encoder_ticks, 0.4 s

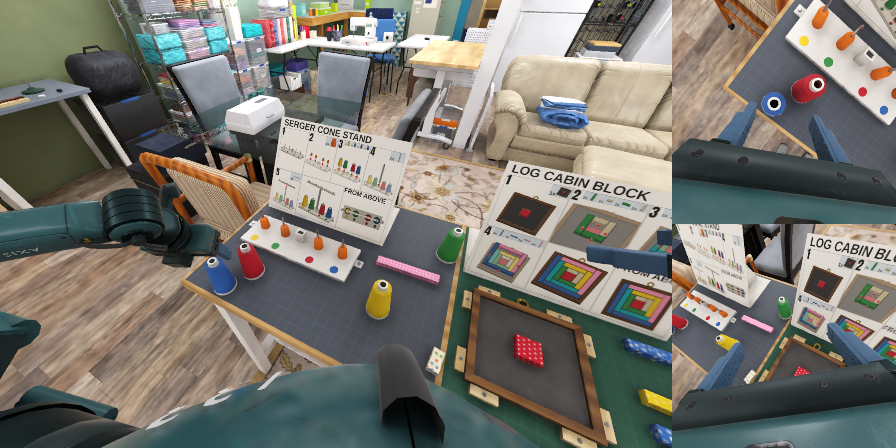R joints 0 56 32 137 -102 86 7, 396 -320 325, 69 32 -65, 43 -90 0, 110. L joints 77 87 -93 133 -124 67 65, 383 355 152, 41 8 -91, 20 -98 0, 70. Torso joints 457. Base. Head 12 44. Camera 109 17 568, 70 15 -69, 21 -98 0
2048,2688,2415,3604,888,3026,2122,110,2930,3043,984,3562,635,2809,2787,70,457,0,0,2048,2184,2549

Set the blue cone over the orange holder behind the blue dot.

2048,2689,2415,3604,888,3026,2123,110,2900,3067,965,3552,603,2764,2779,70,457,0,0,2048,2184,2549
